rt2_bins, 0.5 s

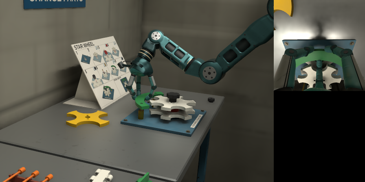R 514 252 78, 0 0 -100, -4 -100 0, 39, tips 0 -26 151, 22 13 151, -28 16 152. Base. Camera -541 1213 485, 72 -64 -26, -66 -75 5

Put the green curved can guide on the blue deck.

0 128 128 117 128 128 128 213 128 130 127 126 127 126 130 126 126 128 128 128
